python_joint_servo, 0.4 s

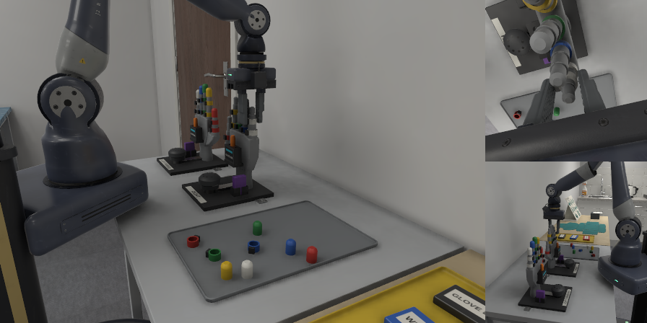R joints 46 23 96 0 62 -101, 334 -284 204, 0 0 -100, 82 -57 0, 32. Torso joints 472. Base. Camera -424 -663 362, 84 45 -30, 47 -88 0
arm.servo_j([0.802, 0.400, 1.667, -0.002, 1.076, -1.770])
arm.gripper.move(0.032)
torso.move(0.472)
base.move(0.000, 0.000, 0.000)

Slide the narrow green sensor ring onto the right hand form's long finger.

arm.servo_j([0.803, 0.383, 1.655, -0.002, 1.105, -1.770])
arm.gripper.move(0.042)
